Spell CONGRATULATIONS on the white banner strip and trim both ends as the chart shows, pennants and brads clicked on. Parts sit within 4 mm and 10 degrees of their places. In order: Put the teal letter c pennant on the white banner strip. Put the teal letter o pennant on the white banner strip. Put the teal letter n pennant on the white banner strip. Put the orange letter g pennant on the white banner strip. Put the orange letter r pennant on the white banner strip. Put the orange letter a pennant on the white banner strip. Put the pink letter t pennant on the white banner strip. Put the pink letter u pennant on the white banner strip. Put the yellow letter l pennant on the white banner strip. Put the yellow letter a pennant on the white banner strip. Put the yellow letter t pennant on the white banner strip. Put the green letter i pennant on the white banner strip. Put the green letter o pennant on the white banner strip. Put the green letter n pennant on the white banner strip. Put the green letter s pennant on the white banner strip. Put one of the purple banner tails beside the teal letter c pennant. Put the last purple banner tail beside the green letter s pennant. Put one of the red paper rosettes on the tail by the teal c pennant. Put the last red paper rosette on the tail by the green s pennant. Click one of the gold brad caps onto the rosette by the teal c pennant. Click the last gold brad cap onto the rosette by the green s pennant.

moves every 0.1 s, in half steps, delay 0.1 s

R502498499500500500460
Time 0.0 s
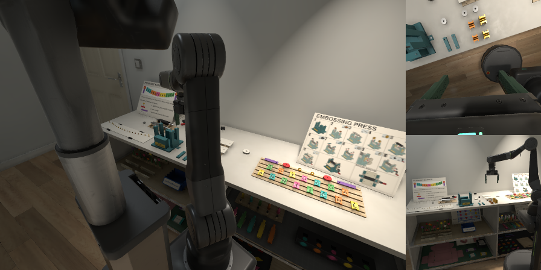C529 R481600449500600500573500432110e499512363

R512502495500500500460
R529506491500500500460
R554514485500504500500
R576520479500510500500
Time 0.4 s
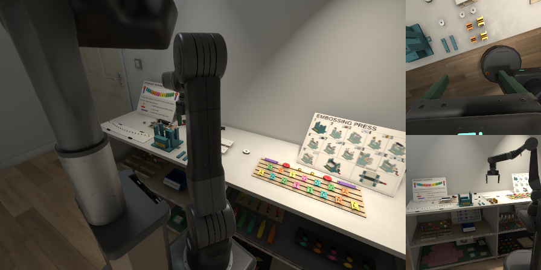C529 R485601448500600500573500432100e500512362

R592524475500514500468
R598526473500520500500
R602528474500526500500
R602528474501528498500
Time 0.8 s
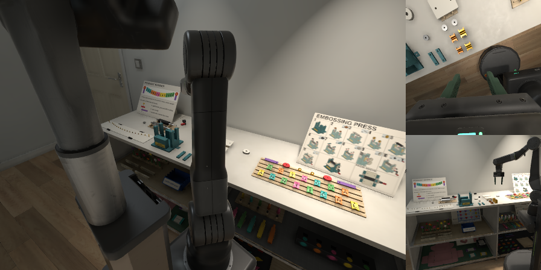C529 R505607443499600499563500423057e504511359

R602528474501530498500
R602528474501532498500
R600526473501534498500
R598526473501536498500
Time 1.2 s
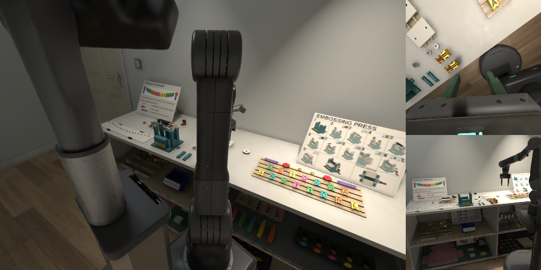C529 R527613438499600500544500410057e508511358

R598526475501536498500
R596526476500536500500
R593526477500536500500
R594526475499534498500
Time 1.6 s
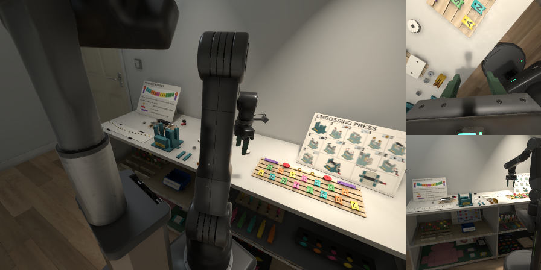C529 R548619432499600500518501402057e513511361

R594526475499534498500
R594526475501536498500
R596526476501536498500
R600526475501536498500
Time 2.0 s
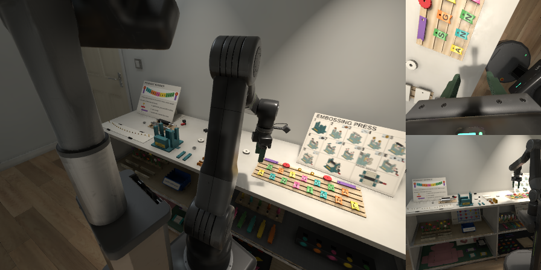C529 R568625427499600500491500400057e520513366

R602528476498534499500
R602528476498534499500
R600528475501532498500
R600528473501530498500
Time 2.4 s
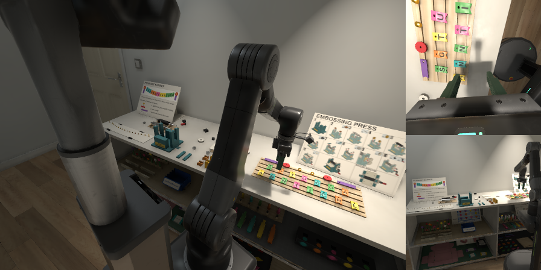C529 R591631422499600500466499406057e532517373

R602528474501526498500
R602528474499522498500
R600526473499516498500
R600526475501510498500
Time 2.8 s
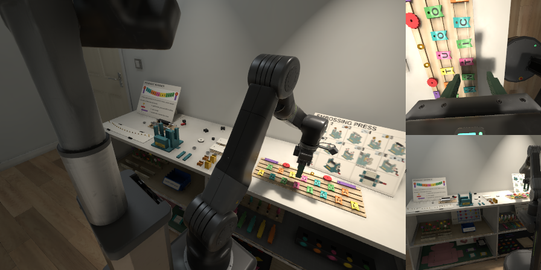C529 R613637416499600500449499414057e546523377

R598526475501506498500
R592526475
R576520479
R556514486
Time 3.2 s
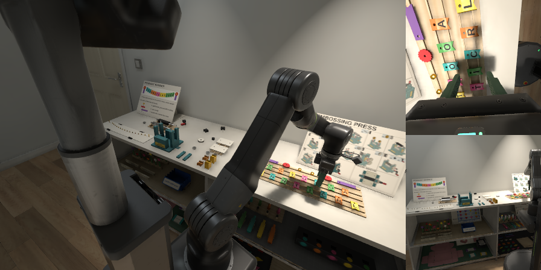C529 R634643410499600500446500416057e562532380

R529508491
R509502496
hold
hold
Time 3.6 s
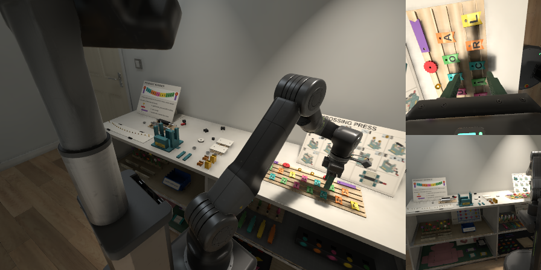C529 R640645409500600500446500416057e567536380

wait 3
R496496499
hold
hold
R498502499
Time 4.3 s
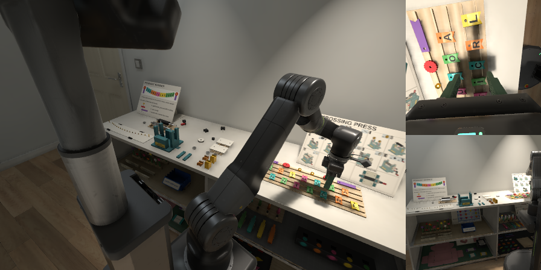C529 R640645409500600500446500416057e567536380

R497514495
R497528489
R498546485
R496558484
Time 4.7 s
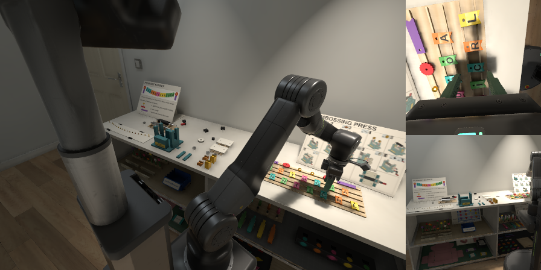C529 R639649408500600500446500416057e568537380

R497550489
R497534495
R498514499
hold
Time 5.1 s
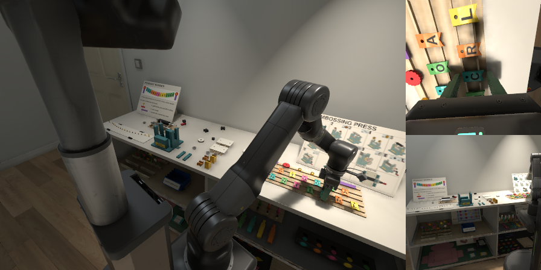C529 R639659406500600500446500416057e572540382

R498498499
R498498499500500500460
R498498499500500500460
R498498499500500500460
R498498499500500500460
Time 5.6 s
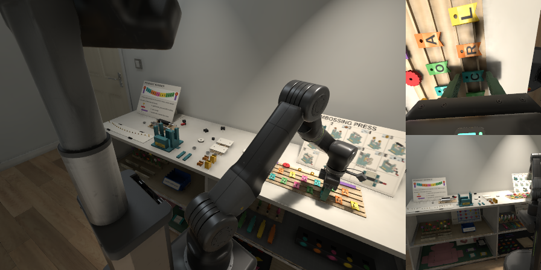C529 R639659406500600500446500416045e572541382

R498498499500500500490
R498498499500500500490
R498490499500500500490
R498474499
R498454499
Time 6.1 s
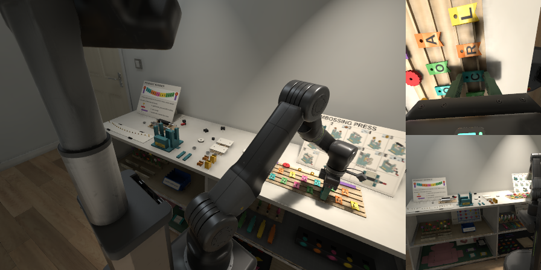C529 R639659406500600500446500416045e572540382

R500436500
R498436499
R498448499
R498466499
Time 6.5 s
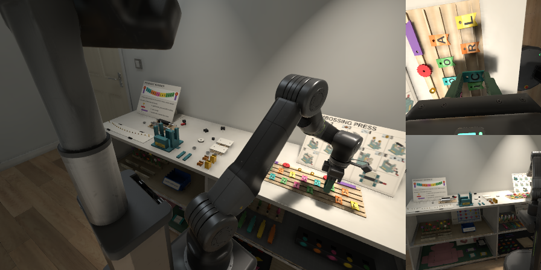C529 R639647406500600500446500416045e567536379

R498482499
hold
hold
hold
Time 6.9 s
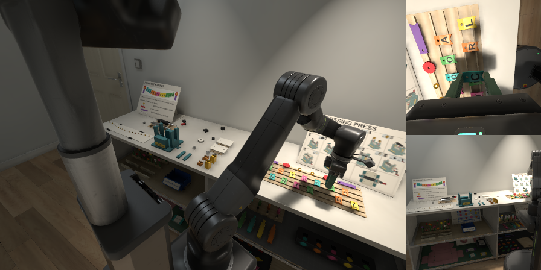C529 R639642406500600500446500416045e566534378

B500503501
B499512503
B499524505
R495498503 B498536508
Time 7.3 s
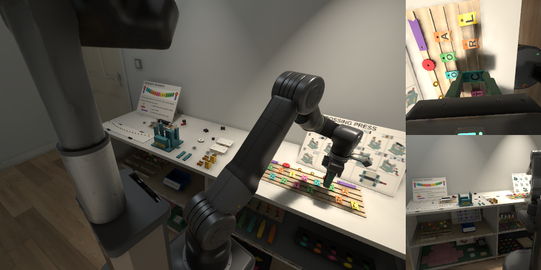C529 R637643408499600500447500415045e564534379

B497547511
B497555513
B497560514
B496562515
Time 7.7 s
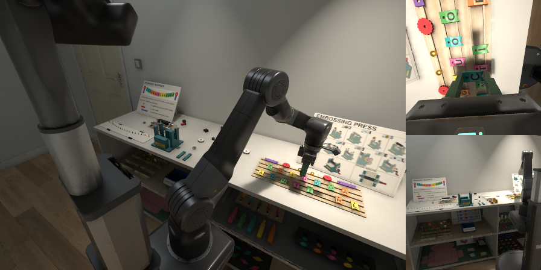C529 R617642427500600500450500414045e548534394

B496562515
B496559514
B496554513
B497546511
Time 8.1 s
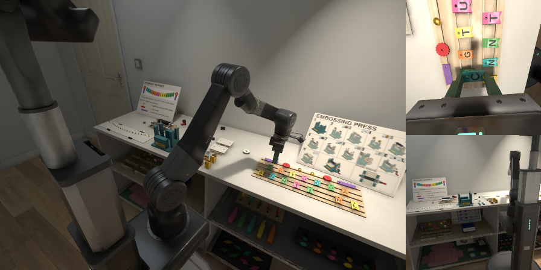C529 R592642449500600500453500412045e524534413

B498536508
B499524506
B499512503
B500507502
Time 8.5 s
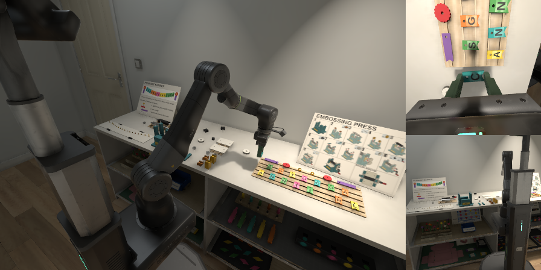C529 R578642460500600500456500410045e509534424

B501513503
B502526506
B502539509
B502549512
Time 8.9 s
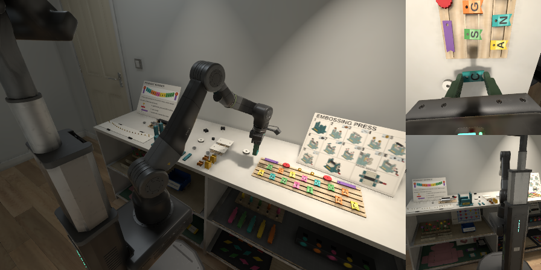C529 R571643467499600500457500410045e503534429

B503556514
B503561516
B503563516
B503563516
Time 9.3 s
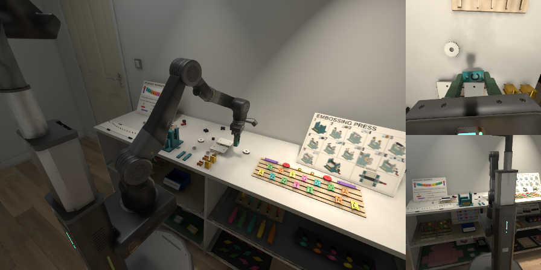C529 R547643488500600500461500408045e482534446

B503560515
B503554514
B503546512
B502536509
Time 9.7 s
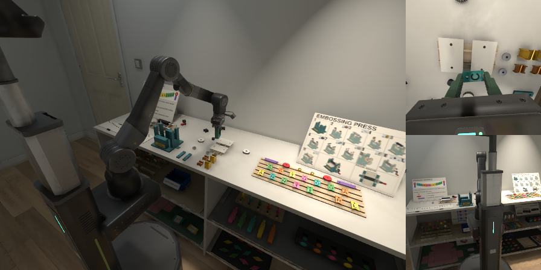C529 R522642509500600500465500406045e458534464

B501525506
B500512503
hold
hold
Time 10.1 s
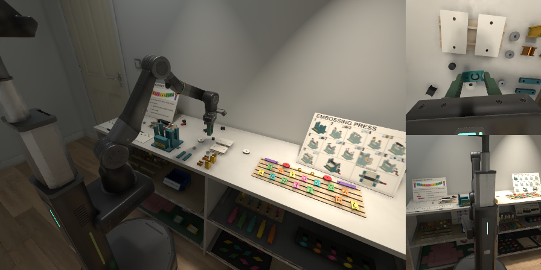C529 R512642516500600500466500406045e447534472

R484488504 B500500500
R466472512
R445454518
R430444523
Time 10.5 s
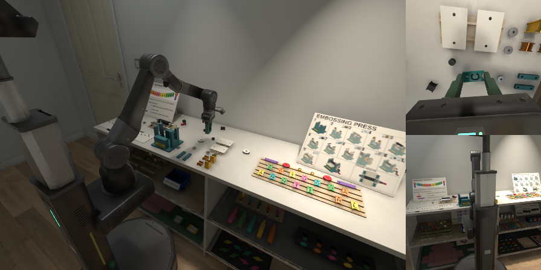C529 R508639517500600500466500406045e445532471

R417440525
R412442528500502500500
R407450531
R404456532501504502500
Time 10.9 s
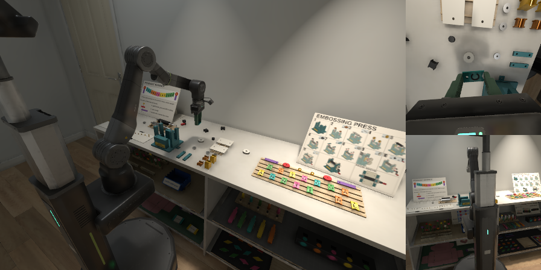C529 R490626523501600500466500406045e432525467

R400464531
R398472533499502502500
R396482534500504500500
R396488534
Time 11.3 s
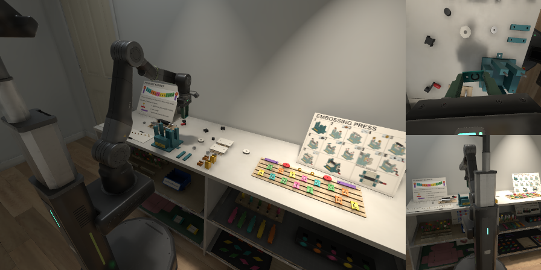C529 R468619531500600500463500407045e420520464

R396492532500504500500
R396498534499504502500
R396502534501504502500
R396504534
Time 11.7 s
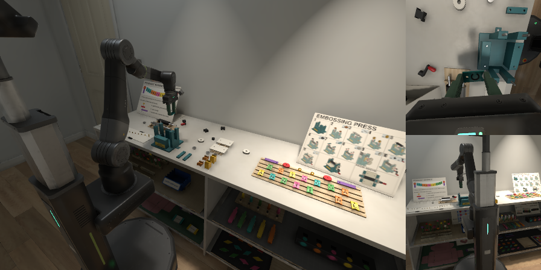C529 R445618539500600499461499408045e411518464

R396506532502504501500
R396510532500504500500
R398514533499504502500
R398516535501504502500
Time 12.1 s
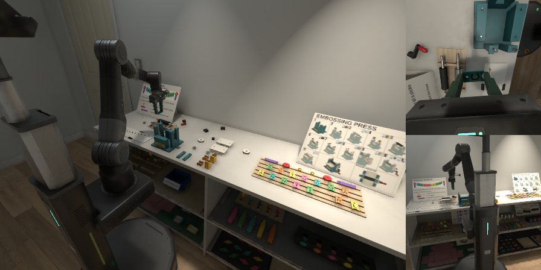C529 R422620546501600500458500409045e403519466

R398520533502504501500
R398522533500504500500
R400524533499504502500
R400524533501504502500
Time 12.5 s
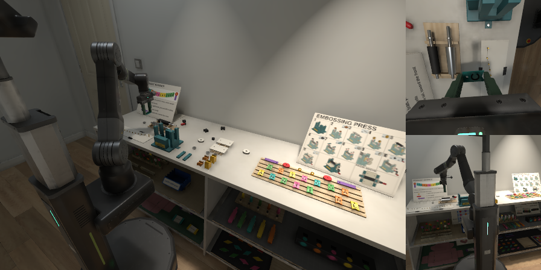C529 R400625554501600499455500411045e394522472

R400524531
R400524531502504501500
R400526531
R400526531499502502500
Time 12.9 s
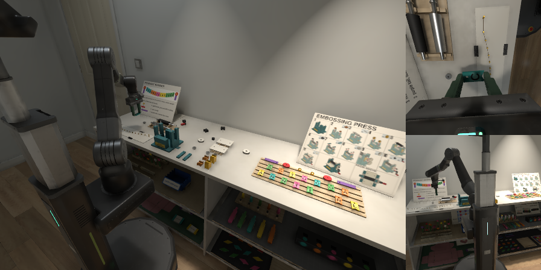C529 R378631562500600500452500412045e385527479

R400524533499502502500
R400524533502504501500
R400524531
R400524531
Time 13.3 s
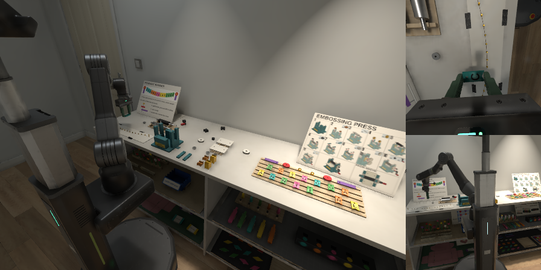C529 R355637569500600500451500413045e373535487

R400526531
R400526531
R404524532
R412522528
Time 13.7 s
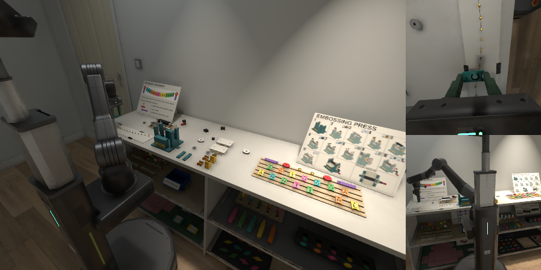C529 R333643577500600500451500413045e361546494

R432516521
R455510513
R478502506
R494500500
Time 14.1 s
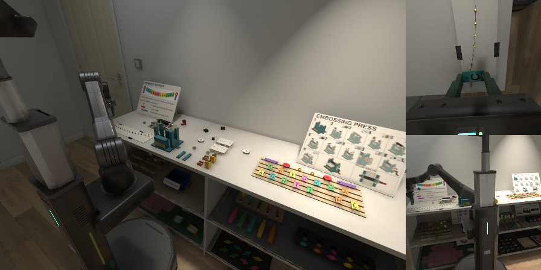C529 R320646581500600500451500413045e352557499

hold
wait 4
R503496497
hold
R502498499
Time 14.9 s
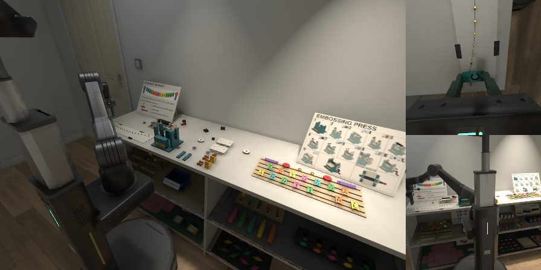C529 R320646581500600500451500413045e352558499

hold
hold
R496508499
R491520502
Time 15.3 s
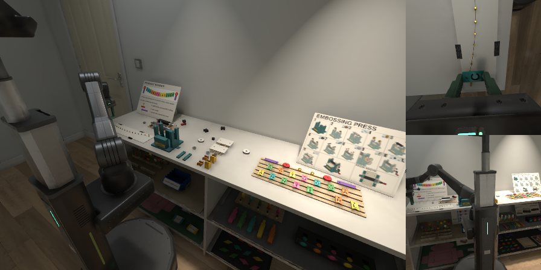C529 R320646581500600500451500413045e352558499

R486534505498500499500
R484542506
R489540503
R496530501501500502500
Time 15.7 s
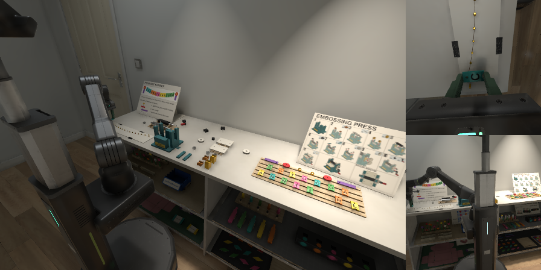C529 R317654583500600499451499413045e349564502

R499520498
R501516498
R501518498
R501522498
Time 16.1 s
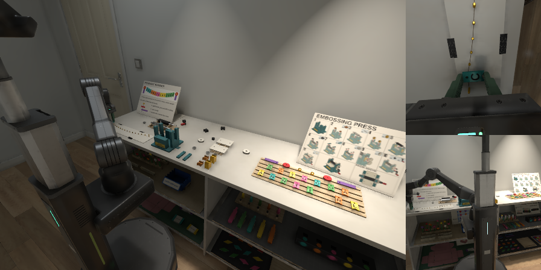C529 R316659583499600500451499413045e348566503

R501522498
R501524496
R501514496
R501504498
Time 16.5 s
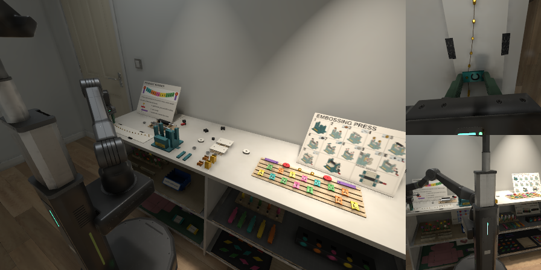C529 R316662583500600501451500413045e348567503

R501500498
R501498498
R501496498
hold
hold
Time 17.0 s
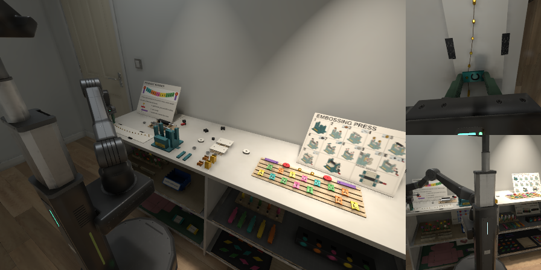C529 R316662583499600500451499413045e348567503

hold
R501494498
hold
hold
hold
R501496498
R501498498500500500512
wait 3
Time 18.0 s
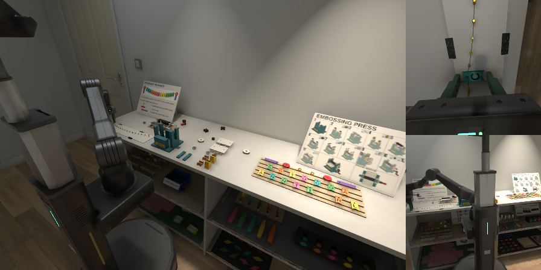C529 R316661583499600500451499413057e348567503

R503498497
R503480497
R505462497
R515456492
R526462486
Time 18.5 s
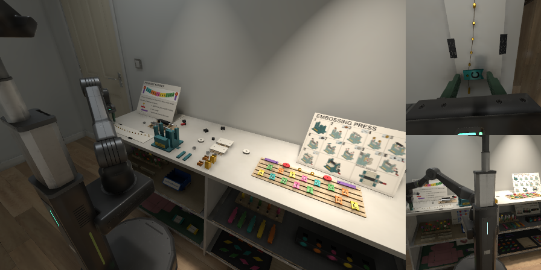C529 R317658583499600499451499413057e349565502

R548466476
R571468465
R588464457
R593464455
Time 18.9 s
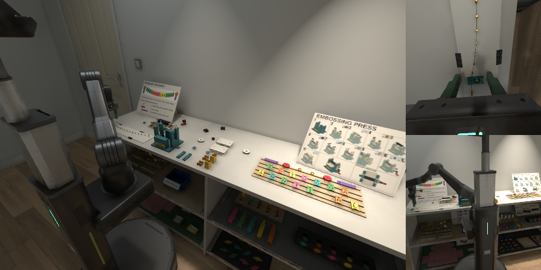C529 R327650578499600500450499413057e355554498

R597464454
R598464452
R598464452
R598466452
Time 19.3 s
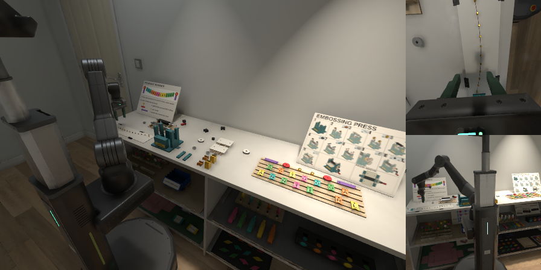C529 R348643568499600500451499413057e368539489

R597466454
R597464454
R598464452
R598466452
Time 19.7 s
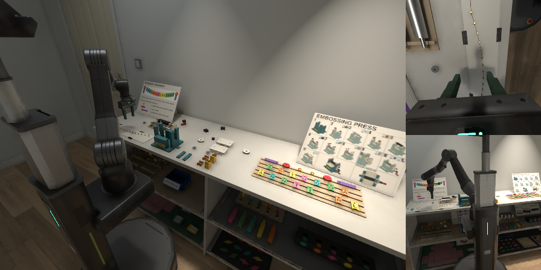C529 R369635558499600500451499413057e380528480

R597466454
R597466454
R599466454
R600466452
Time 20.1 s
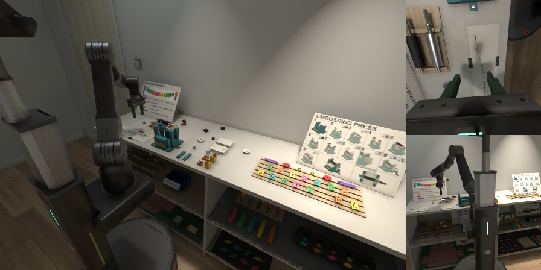C529 R390628548499600500451499413057e390521469

R600470452
R600474452
R600478452
R600480452
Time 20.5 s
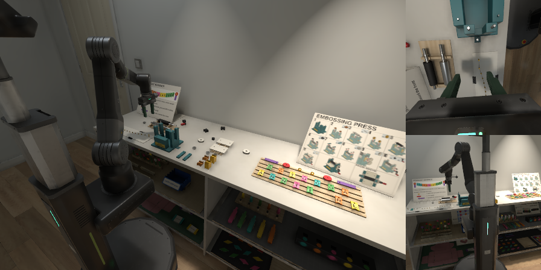C529 R412622538499600500450499413057e399516460

R602486451
R602490451
R602494451
R602496451
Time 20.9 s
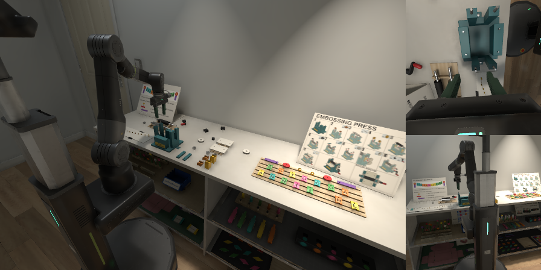C529 R434619528499600500451499413057e405514453

R602498451
R602500453
R604504453
R604508453
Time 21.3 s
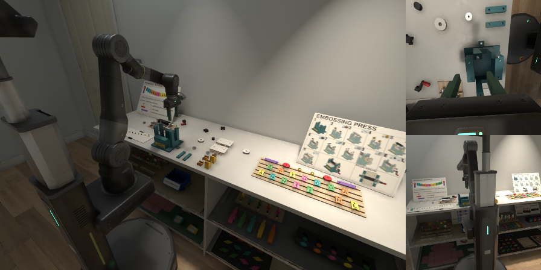C529 R457618517499600500451499413057e412514451

R602510451
R602512453
R602514453
R600518452499502498500
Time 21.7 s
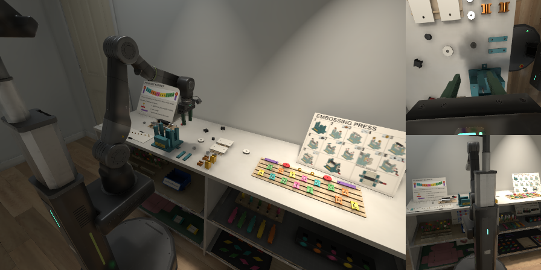C529 R479621507499600500451499413057e421516452

R600520452
R599522454501500498500
R599524454
R598524452
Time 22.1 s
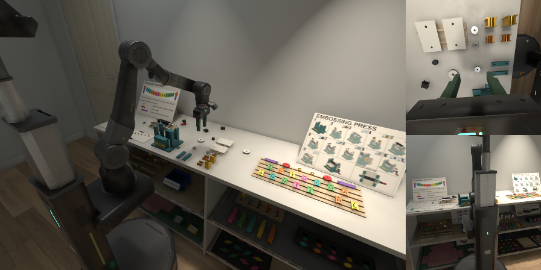C529 R501625496499600500450499413057e433520454

R598522452
R597522454
R597524454
R598524452
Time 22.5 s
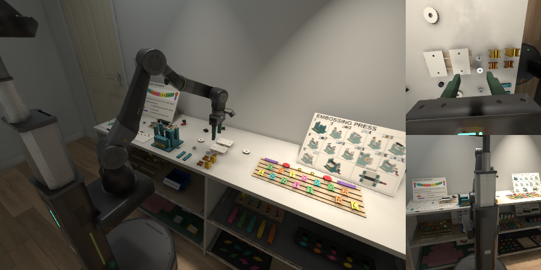C529 R523630486499600500450499413057e448527455

R598522452
R595522453
R595524453
R595522453
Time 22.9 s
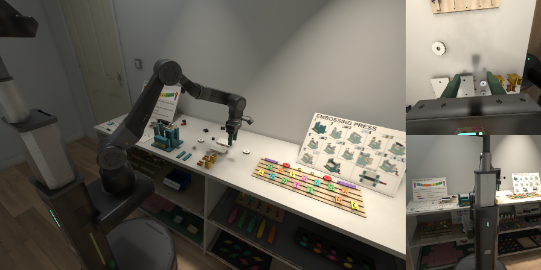C529 R545636476499600500450499413057e465537454

R593522455
R586520459
R567516468
R544510477
